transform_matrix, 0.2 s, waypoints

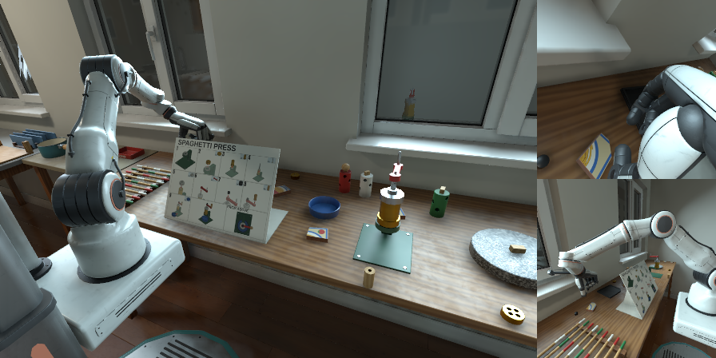R 704 240 927, -2 -8 -100, 55 -83 6, 18, tips 24 39 155, 24 95 157, 9 61 106, -14 57 94, -30 55 84. Base. Camera -248 -620 1397, 78 42 -46, 44 -89 -7
matrix: 0.833 0.552 -0.021 0.704 0.549 -0.832 -0.084 0.240 -0.064 0.058 -0.996 0.927; gripper: 0.018; thumb: 0.024 0.039 0.155; index: 0.024 0.095 0.157; middle: 0.009 0.061 0.106; ring: -0.014 0.057 0.094; little: -0.030 0.055 0.084
base: 0.000 0.000 0.000

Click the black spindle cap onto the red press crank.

matrix: 0.800 0.600 0.003 0.722 0.599 -0.798 -0.064 0.298 -0.036 0.053 -0.998 0.867; gripper: 0.017; thumb: 0.023 0.039 0.154; middle: 0.009 0.062 0.105; ring: -0.014 0.057 0.093; little: -0.030 0.055 0.083
base: 0.000 -0.001 0.000
